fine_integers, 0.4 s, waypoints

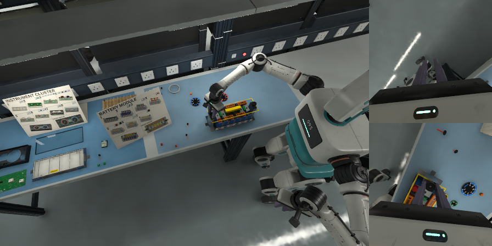R 562 -258 883, 0 1 -100, 57 -82 0, 30. L 334 341 1064, 0 0 -100, 88 -48 0, 22. Base. Camera 734 422 2004, 1 -48 -87, -100 3 -3
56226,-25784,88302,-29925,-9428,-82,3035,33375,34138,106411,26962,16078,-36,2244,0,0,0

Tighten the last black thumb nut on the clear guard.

56185,-25870,88410,-31154,3938,-107,1923,33347,34122,106437,26960,16078,-31,2244,-5,-1,0
